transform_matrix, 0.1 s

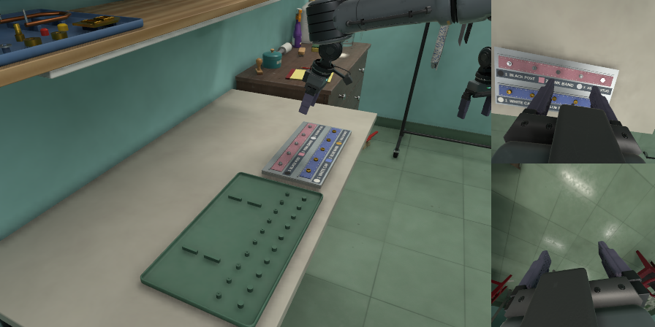R 527 -268 75, 0 0 -100, 0 -100 0, 94. L 578 371 149, 17 21 -96, 77 -64 0, 70. Base. Camera -502 835 627, 83 -19 -52, -23 -97 -1
right matrix: 1.000 0.000 0.000 0.527 0.000 -1.000 0.001 -0.268 0.000 -0.001 -1.000 0.075; gripper: 0.094
left matrix: 0.614 0.770 0.171 0.578 0.741 -0.637 0.212 0.371 0.272 -0.004 -0.962 0.149; gripper: 0.070
base: 0.000 0.000 0.000

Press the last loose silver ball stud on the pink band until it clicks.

right matrix: 1.000 0.000 0.000 0.527 0.000 -1.000 0.000 -0.268 0.000 0.000 -1.000 0.075
left matrix: 0.610 0.771 0.185 0.575 0.737 -0.637 0.224 0.371 0.291 0.000 -0.957 0.156; gripper: 0.073
